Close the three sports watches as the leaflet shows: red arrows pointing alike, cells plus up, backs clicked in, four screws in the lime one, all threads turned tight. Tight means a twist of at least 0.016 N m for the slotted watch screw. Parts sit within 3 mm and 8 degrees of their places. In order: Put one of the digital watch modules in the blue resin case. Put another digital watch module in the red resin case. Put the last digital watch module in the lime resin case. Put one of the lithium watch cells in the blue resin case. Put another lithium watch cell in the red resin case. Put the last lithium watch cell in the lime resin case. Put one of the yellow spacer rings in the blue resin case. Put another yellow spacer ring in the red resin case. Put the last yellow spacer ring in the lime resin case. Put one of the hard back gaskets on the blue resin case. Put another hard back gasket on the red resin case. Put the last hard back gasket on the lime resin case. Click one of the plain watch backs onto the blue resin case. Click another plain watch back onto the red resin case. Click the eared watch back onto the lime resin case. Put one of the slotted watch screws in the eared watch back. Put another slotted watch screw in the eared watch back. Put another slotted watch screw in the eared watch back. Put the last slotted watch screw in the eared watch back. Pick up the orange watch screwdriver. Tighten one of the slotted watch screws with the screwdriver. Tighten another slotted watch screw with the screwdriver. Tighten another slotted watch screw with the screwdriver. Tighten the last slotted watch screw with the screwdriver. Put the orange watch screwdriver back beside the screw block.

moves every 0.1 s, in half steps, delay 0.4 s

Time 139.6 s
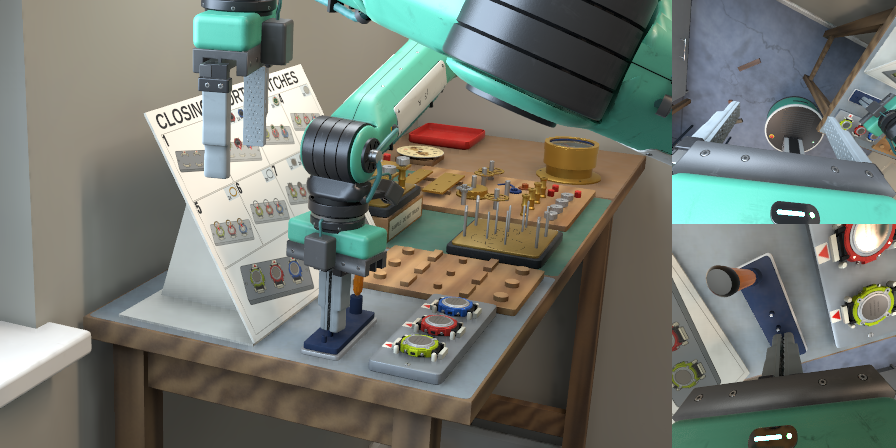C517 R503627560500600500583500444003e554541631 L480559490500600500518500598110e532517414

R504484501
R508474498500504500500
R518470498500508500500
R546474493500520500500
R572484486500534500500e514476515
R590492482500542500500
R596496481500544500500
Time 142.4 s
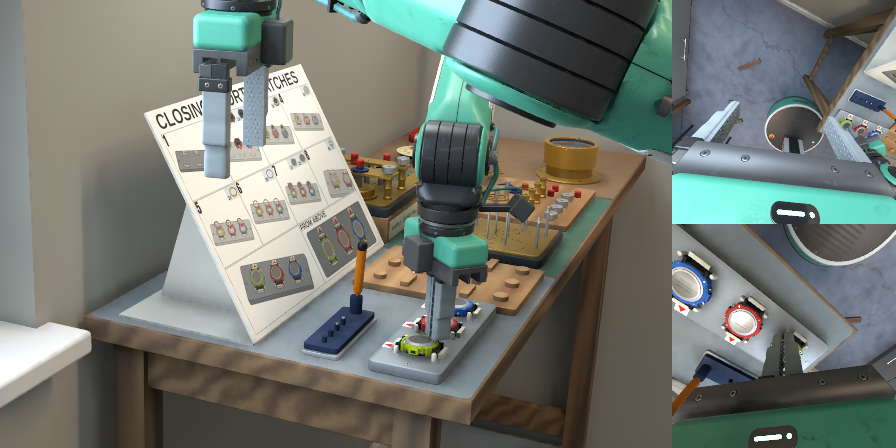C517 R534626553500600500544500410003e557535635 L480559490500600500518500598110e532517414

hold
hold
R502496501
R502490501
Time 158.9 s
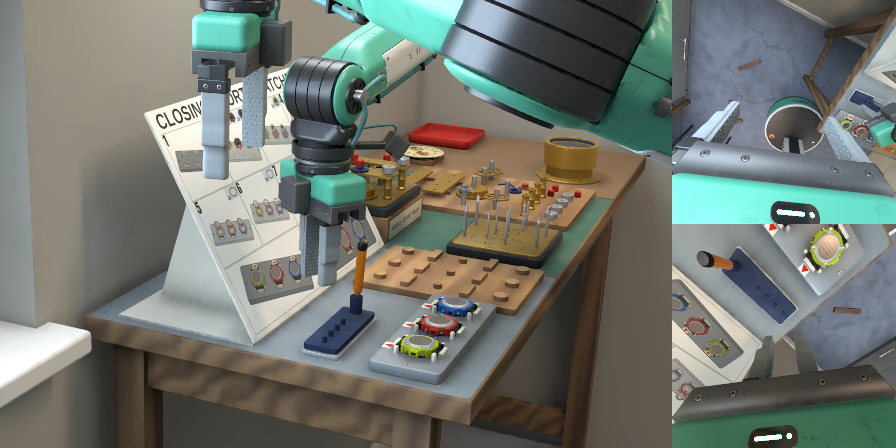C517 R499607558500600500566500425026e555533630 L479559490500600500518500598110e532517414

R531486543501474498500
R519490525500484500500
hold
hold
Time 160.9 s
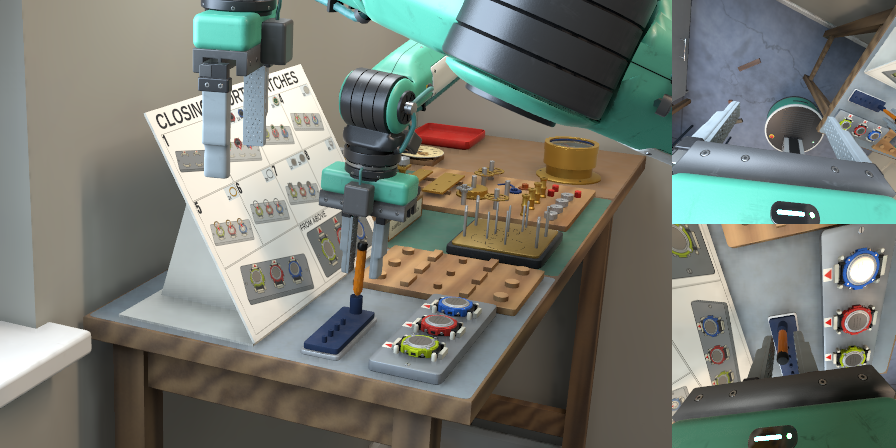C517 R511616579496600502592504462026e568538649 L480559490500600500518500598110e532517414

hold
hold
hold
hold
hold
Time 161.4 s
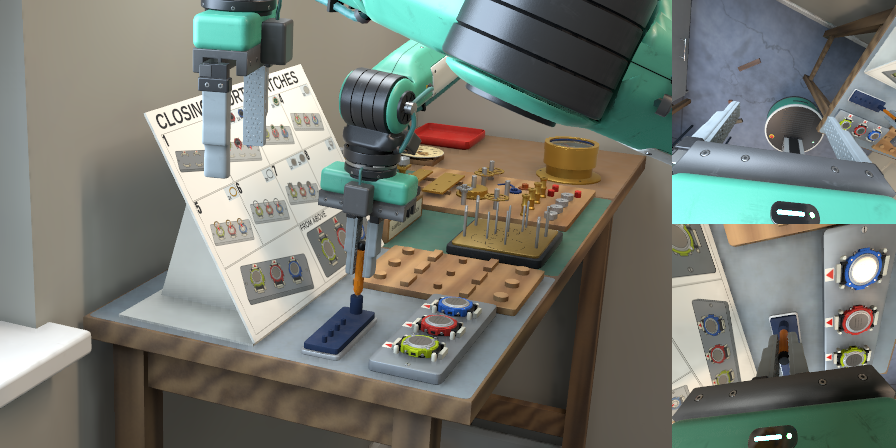C517 R511616579496600502593505462012e568538649 L479559490500600500518500598110e532517414

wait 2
R504488498
R504476498e499484494
R503468499
R503466499499500497500
R499470502498500496500
R497476501496500492500
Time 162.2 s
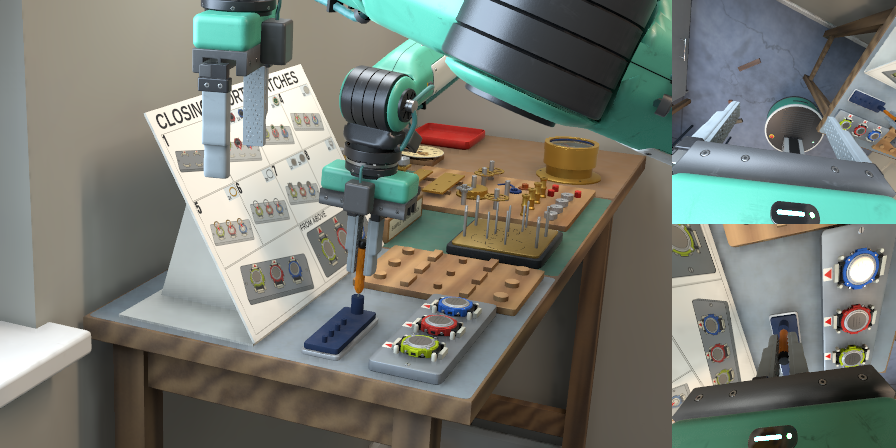C517 R511614579496600502593505462012e568536649 L479559490500600500518500598110e532517414

R499486502
hold
hold
hold
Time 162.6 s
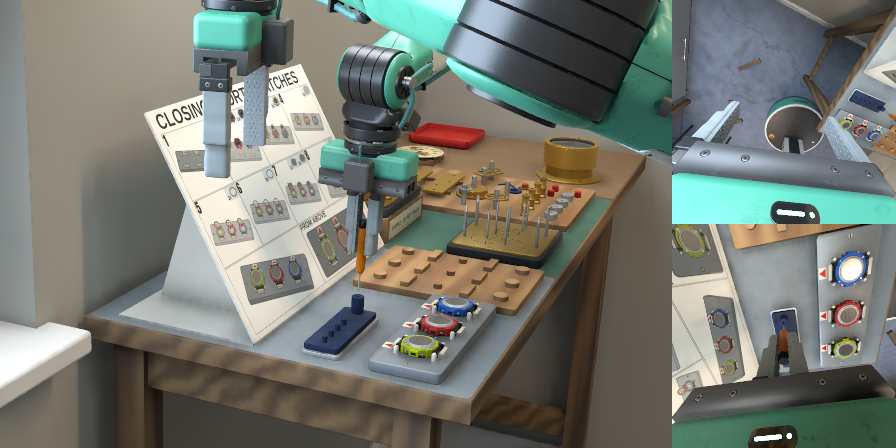C517 R511608579499600500593501463012e569534649 L480559490500600500518500598110e532517414

hold
hold
R502500501
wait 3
R507500486
R513500470
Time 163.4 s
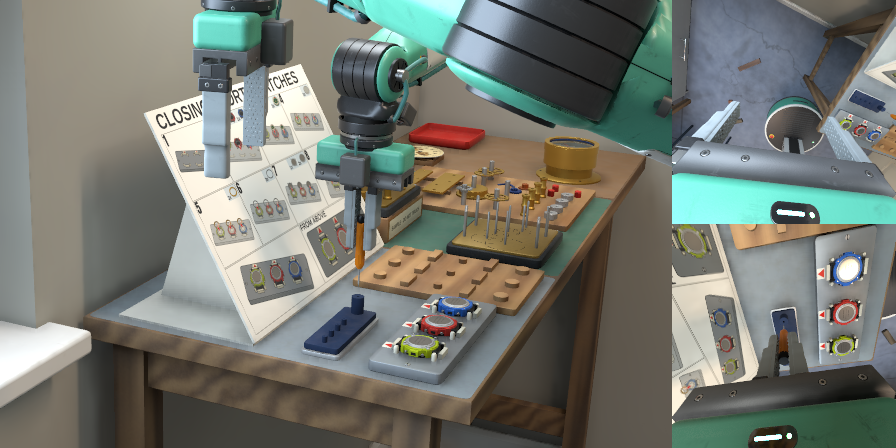C517 R511608579500600500593500463012e569534649 L479559490500600500518500598110e532517414

R523500448
R532500432
R535500420
R538500417
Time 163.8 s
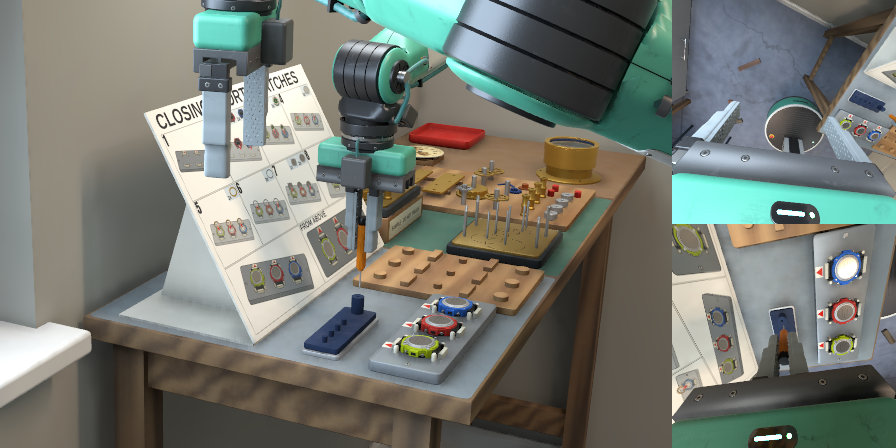C517 R513608575500600500593500463012e568534648 L479559490500600500518500598110e532517414

R536500423e466492455
R530500435e471492458
R522502454
R516504470
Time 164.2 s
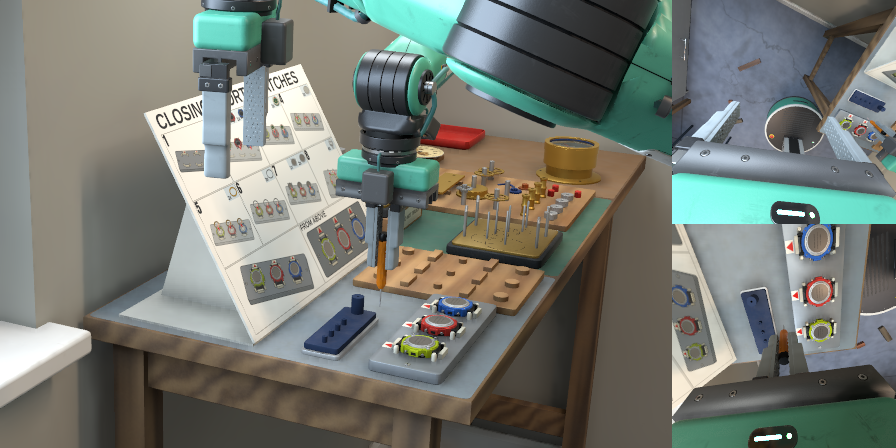C517 R519609560500600501593500463012e561533640 L479559490500600500518500598110e532517414

R507502486
R503500495
hold
hold
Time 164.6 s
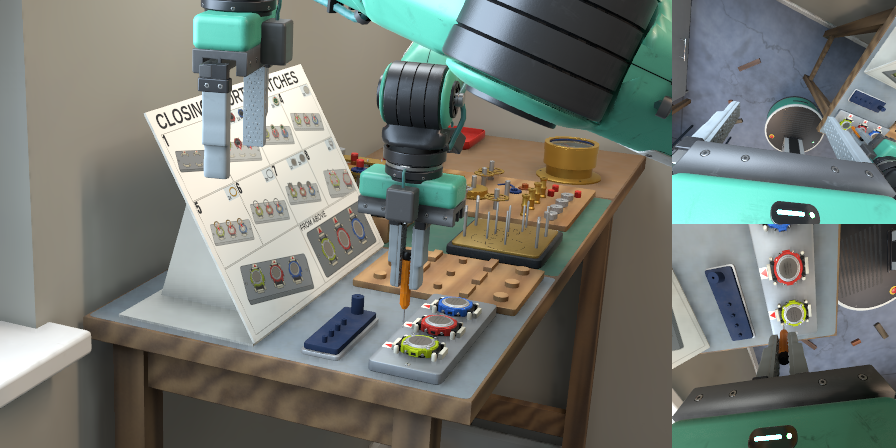C517 R524610548500600500593500463012e556532633 L479559490500600500518500598110e532517414

R502498504500458500500
R501500506500418500500
R502500504500402500500e499512504
R503500502500400500500
R503500499500400500500
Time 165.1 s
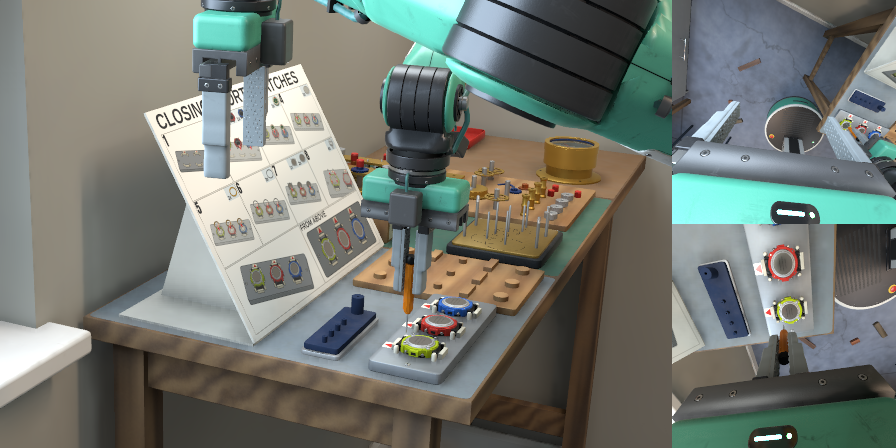C517 R524610548500600500594500466012e556533632 L479559490500600500518500598110e532517414

R503502499500402500500
R502500501500402500500e499510502
R502500501500400500500
R502500501500400500500
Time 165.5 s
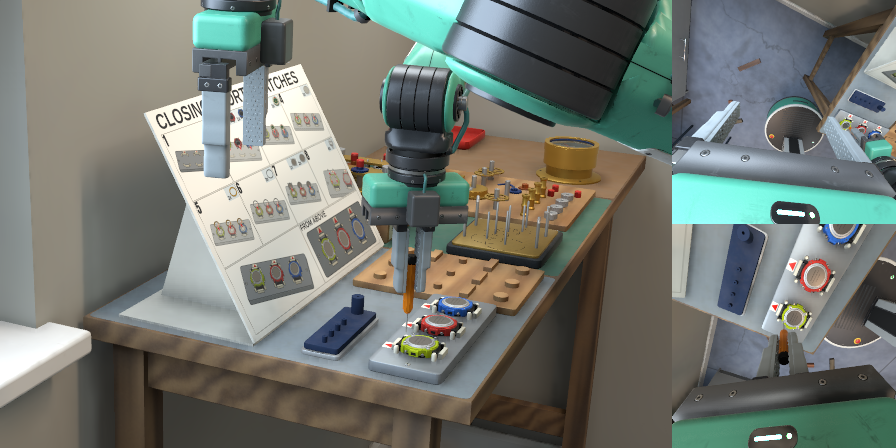C517 R524610549500600500593500538012e556535633 L479559490500600500518500598110e532517414

R503502499500400500500e499510502
R502502501500400500500
R502500501500400500500
R502500501500400500500
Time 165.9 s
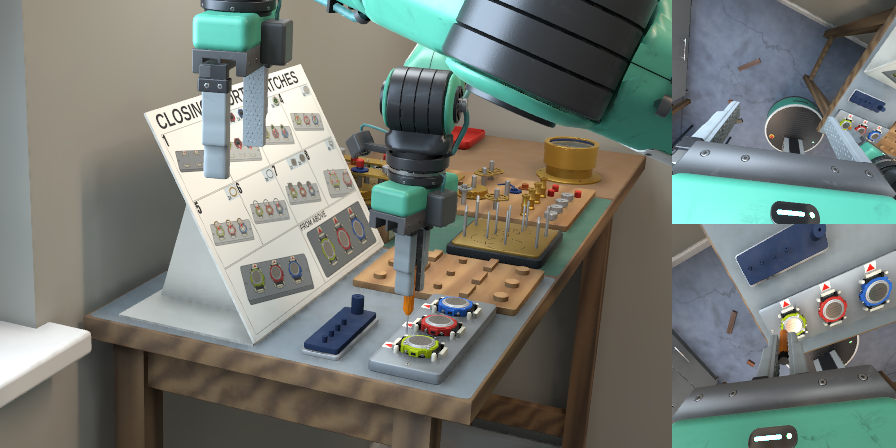C517 R524610549500600500543500590012e556538634 L479559490500600500518500598110e532517414

R503500499500406500500e498504499
R503500499502442501500
hold
R502498501500496500500
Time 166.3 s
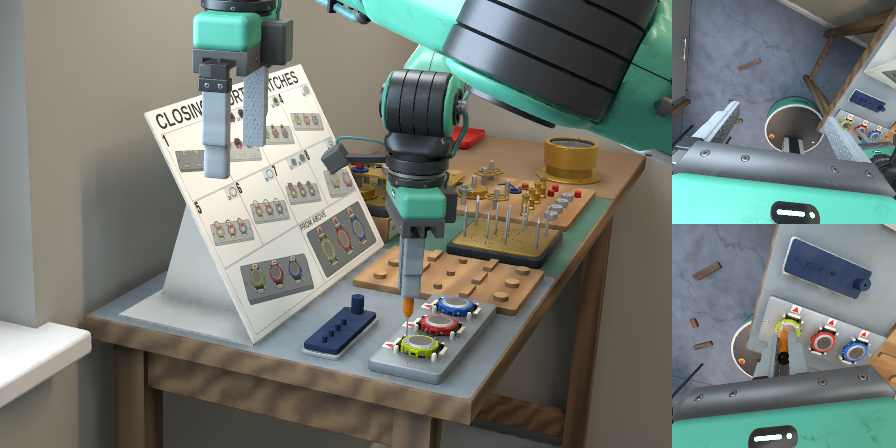C517 R524611549500600500470500595012e556540634 L479559490500600500518500598110e532517414

R502498501
hold
hold
R500502500
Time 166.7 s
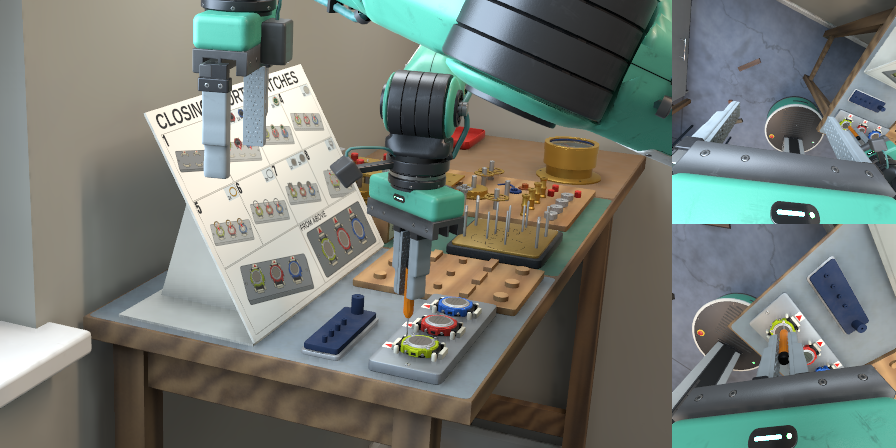C517 R524611549500600501438499579012e556539634 L479559490500600500518500598110e532517414

R498506499
R500506500
R502504501
R502504501
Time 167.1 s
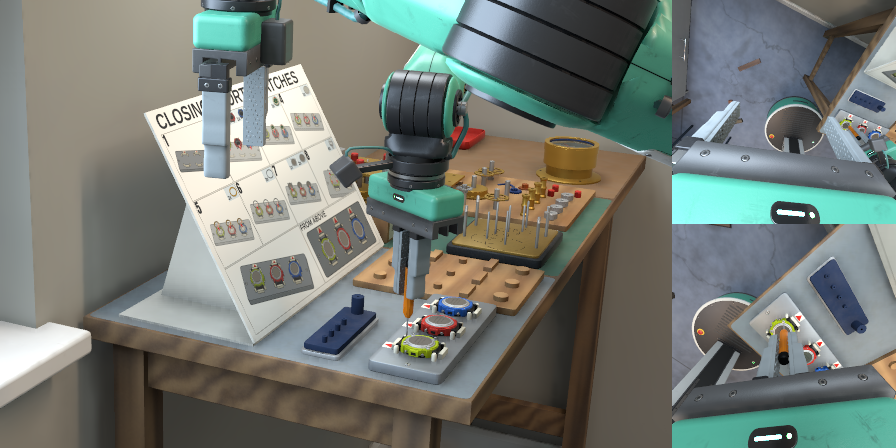C517 R524611549500600501438500579012e555540634 L479559490500600500518500598110e532517414

hold
R503504499
hold
hold
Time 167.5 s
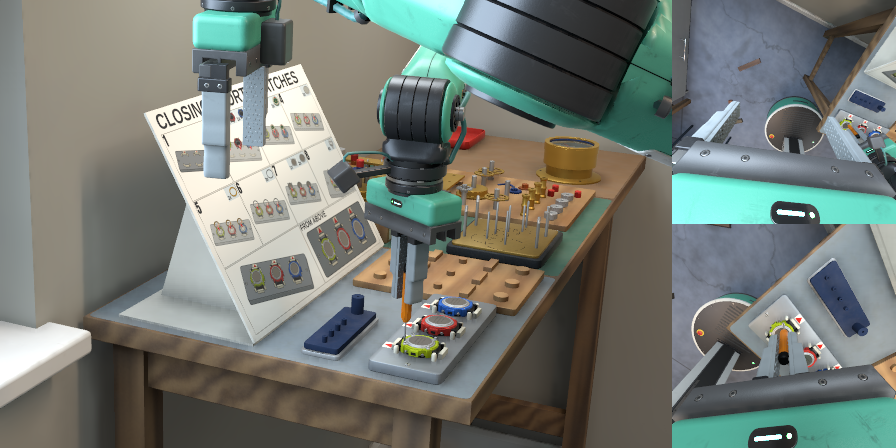C517 R524613549500600501438500579012e555540634 L480559490500600500518500598110e532517414

R502500501
R503498499
hold
R503500499
R504500498
R505500496
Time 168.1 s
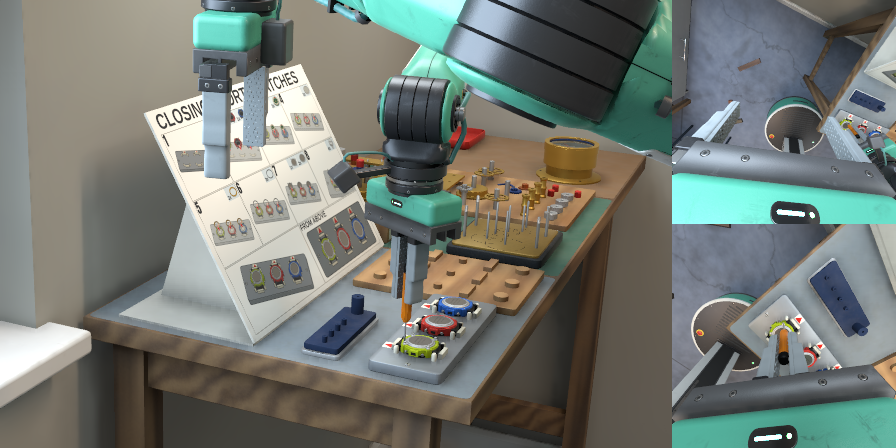C517 R524613549500600501438500579012e555540634 L479559490500600500518500598110e532517414

R504502498
R502502501
hold
hold
hold
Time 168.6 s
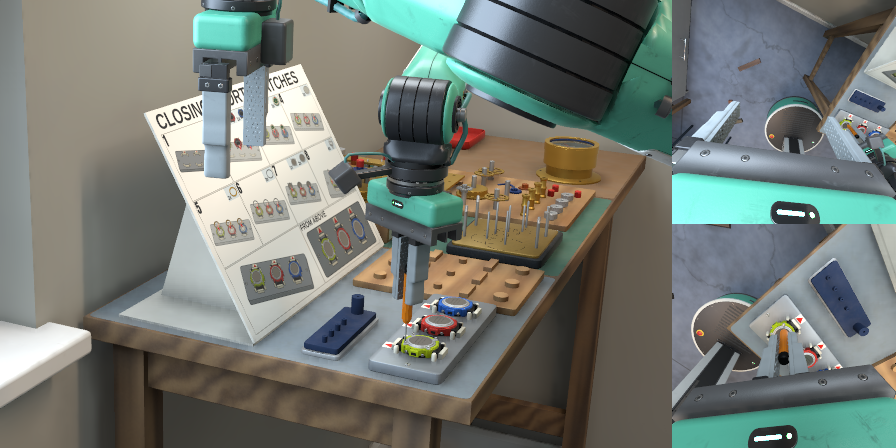C517 R524613548500600501438499579012e555540633 L479559490500600500518500598110e532517414

R502502501499546502500
R503502502499590502500
R503502502500608500500e500496500
R503502502498610499500
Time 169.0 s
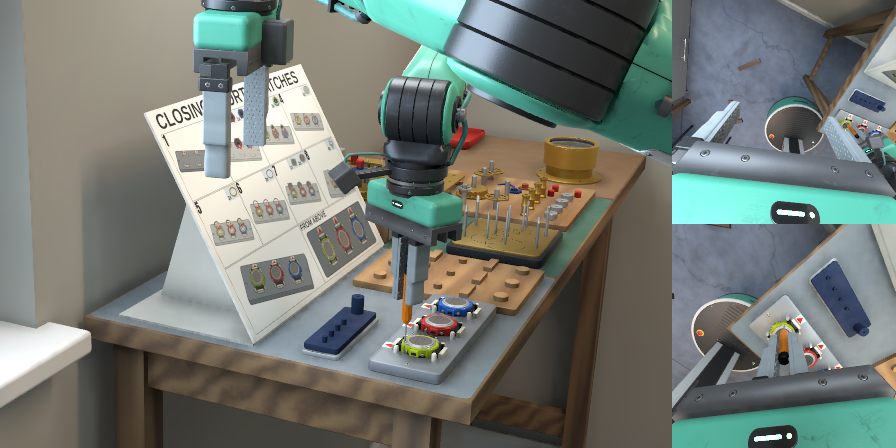C517 R524613548500600501438499579012e555541633 L480559490500600500518500598110e532517414

R503502502498610499500
R503502502500610500500e500496500
R503502502500610500500
R504502501500608500500
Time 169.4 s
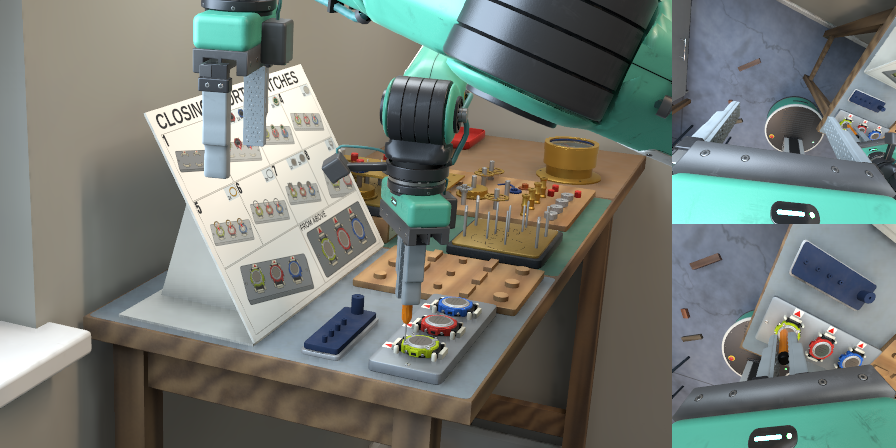C517 R524613549499600500507500600012e555540634 L479559490500600500518500598110e532517414

R504502501498610499500e499494497
R504502501498610499500
R504502501500610500500
R503502499500610500500e498494496
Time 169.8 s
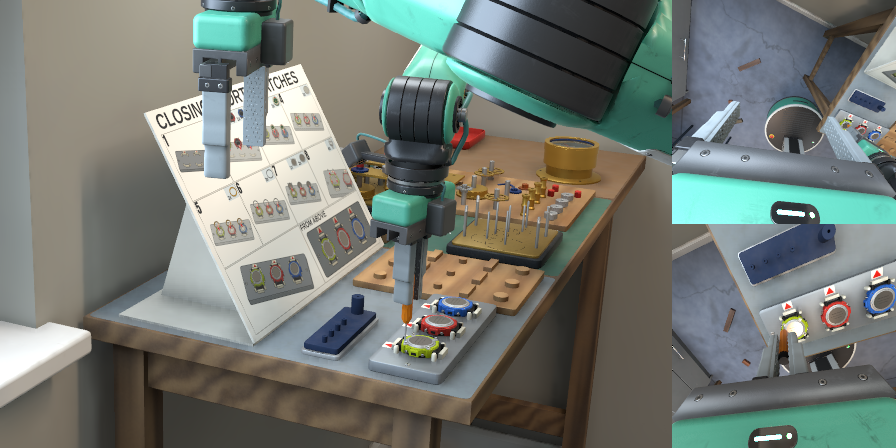C517 R524613549499600500570500572012e555538633 L480559490500600500518500598110e532517414

R503502499498610499500
R503502499498610499500
R504502501500610500500e499492497
R504502501500602500500
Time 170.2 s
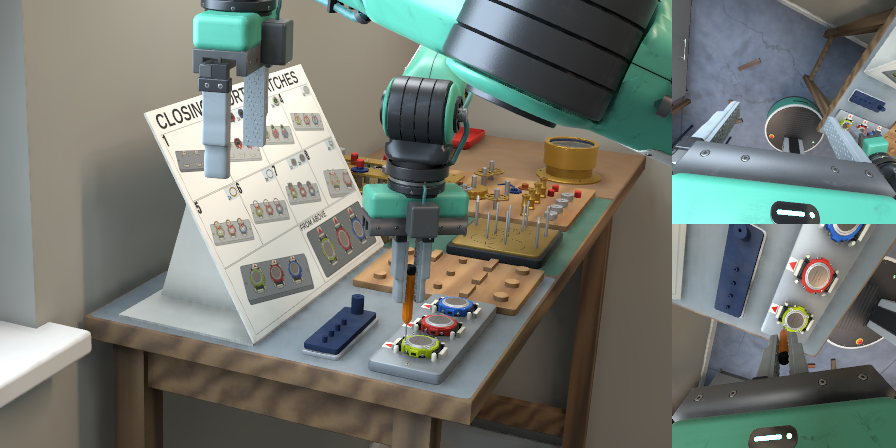C517 R524613549499600501600501499012e555536633 L479559490500600500518500598110e532517414

R503498499500560500500
R503494499500506500500
R502492501498452499500
R503494502498414499500e503508507
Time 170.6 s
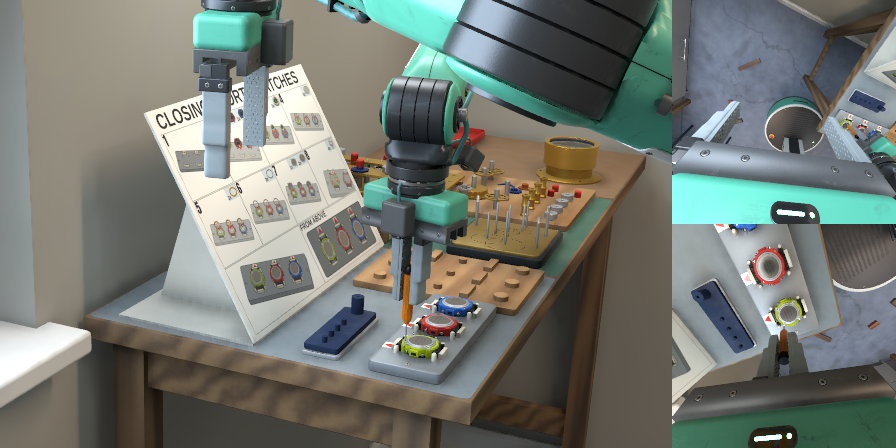C517 R524613549500600501568501427012e555534632 L479559490500600500518500598110e532517414

R502498504500398500500
R502498501500394500500
R500498500500394500500
R500498500500394500500e499508502
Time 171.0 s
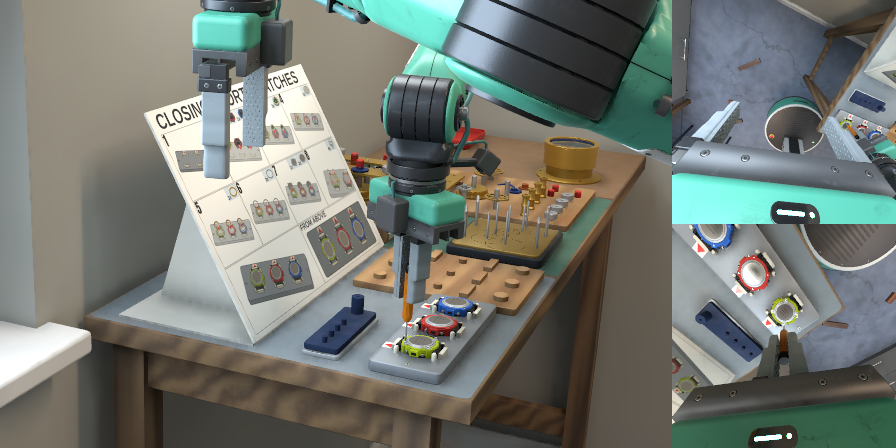C517 R524612549500600500580500440012e556535633 L479559490500600500518500598110e532517414

R502500501500394500500
R502500501500392500500
R502500501500392500500e499508502
R500498500500394500500
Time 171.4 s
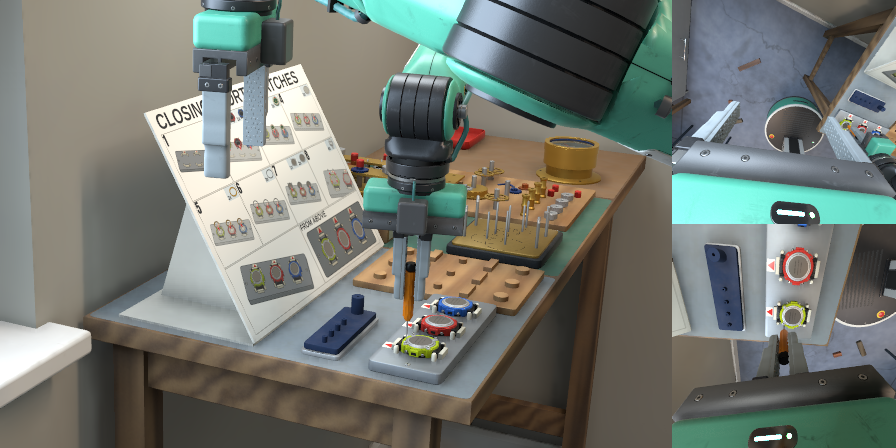C517 R524612549500600500599500515012e556537633 L479559490500600500518500598110e532517414

R501496498500394500500
R503498499500394500500
R502500501500394500500e498508499
R502500501500394500500
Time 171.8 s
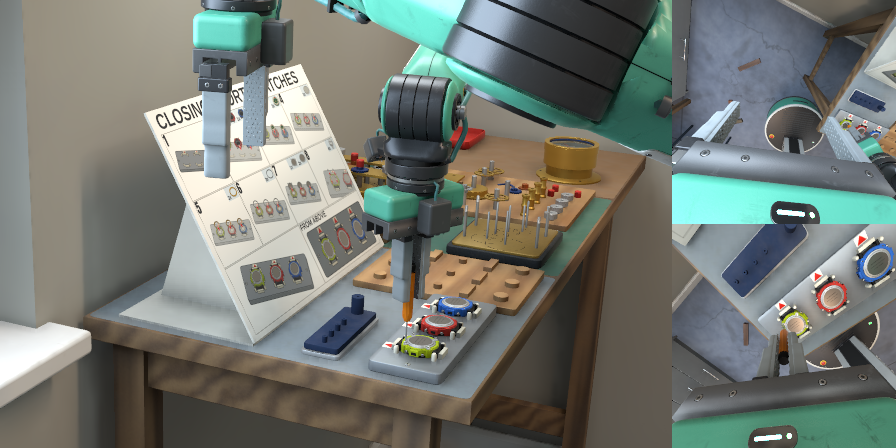C517 R524612549500600500566500575012e555538634 L479559490500600500518500598110e532517414

R500498500502394501500
R503498499502400501500
R503498499500436500500
hold
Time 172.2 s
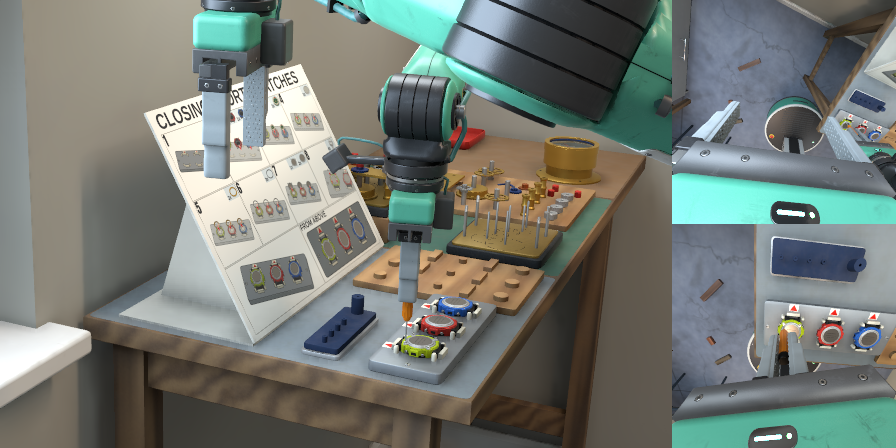C517 R524612549500600500492500600012e555540634 L479559490500600500518500598110e532517414

hold
R503498499500500500500
hold
R502502501
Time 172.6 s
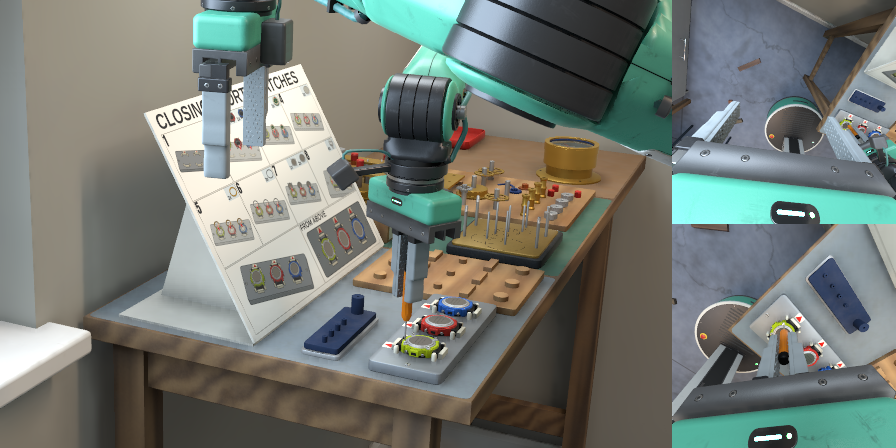C517 R524612549500600501439500579012e555542634 L479559490500600500518500598110e532517414

R502504501
R504502498
R506500495
R504502498e498498496
R502502501
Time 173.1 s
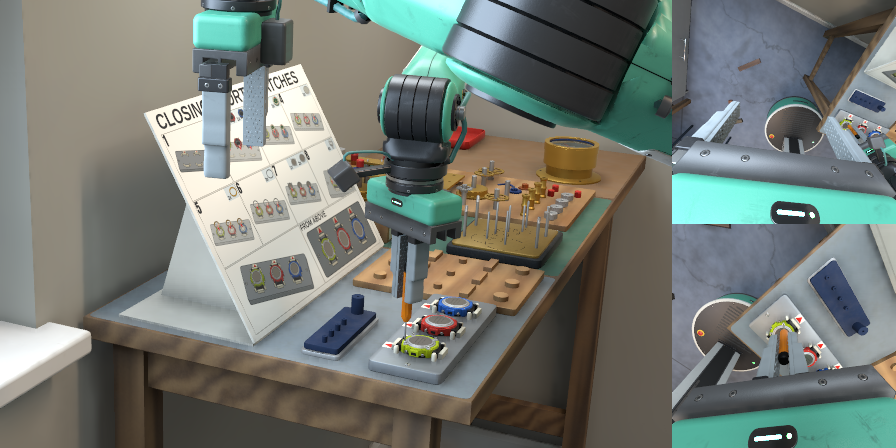C517 R524613549500600501439500579012e555542634 L479559490500600500518500598110e532517414

hold
hold
R502502501
hold
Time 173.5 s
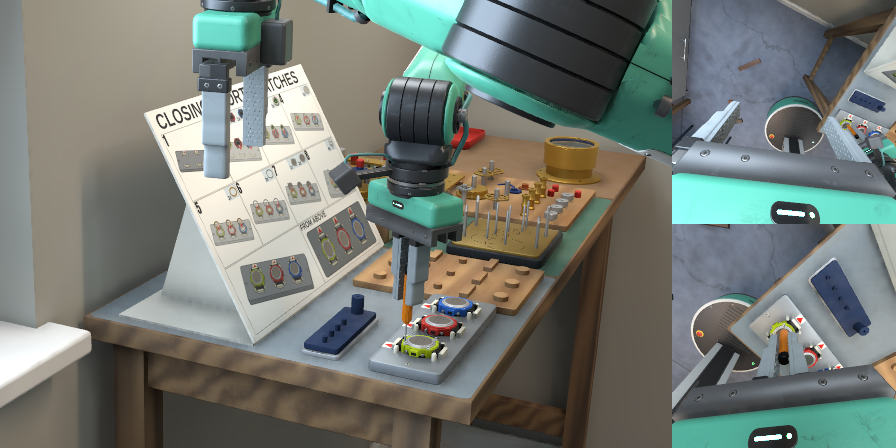C517 R524613548500600501439499579012e555541633 L480559490500600500518500598110e532517414

R502502501499506502500
R502502501499544502500
R502502501500586500500
R502502501500606500500e498498496
R502502501500610500500
R503502502499610502500e502492501
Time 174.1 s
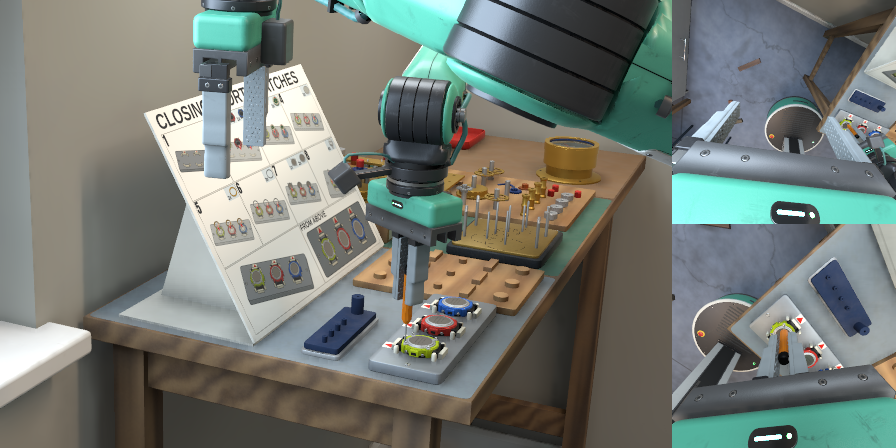C517 R524613549500600500450499586012e555541634 L480559490500600500518500598110e532517414

R503502502499610502500
R503502502498610499500
R503502502498610499500
R504502501500610500500e500494500
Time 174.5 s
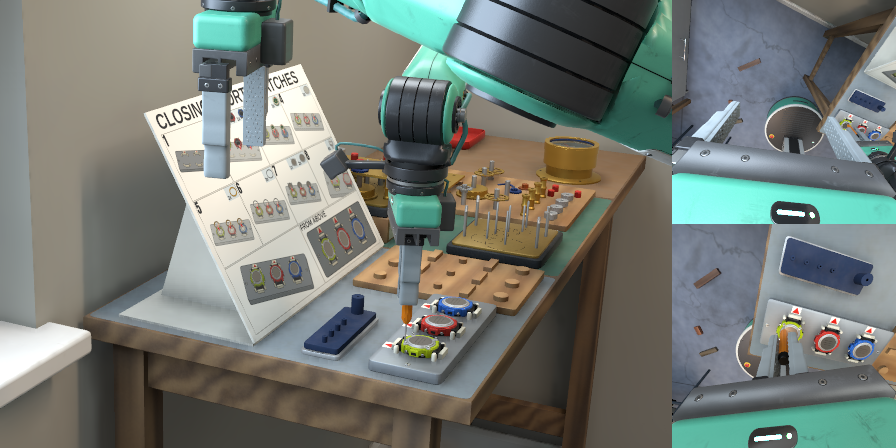C517 R524613549500600501517499599012e555540633 L479559490500600500518500598110e532517414

R504502501500610500500
R503502499500610500500
R503502499498610499500e499492497
R503502499498608499500
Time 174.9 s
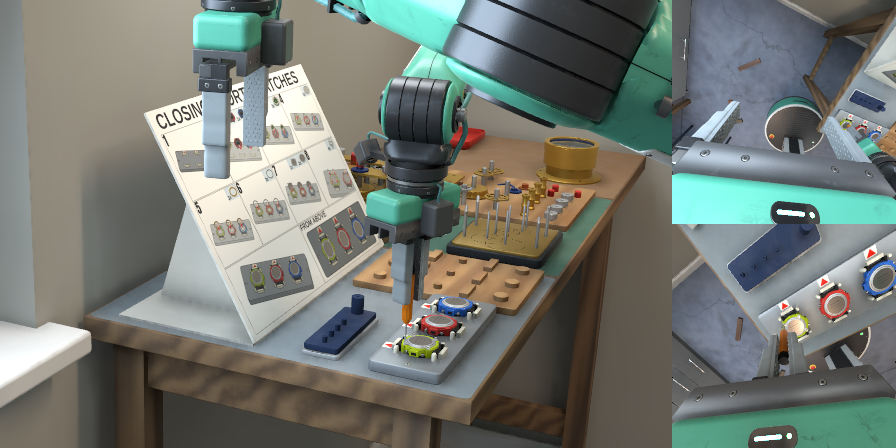C517 R524613549500600500583500556012e555539634 L479559490500600500518500598110e532517414

R503502499500610500500
R503502499500610500500
R503502499499602502500
R503498499499560502500
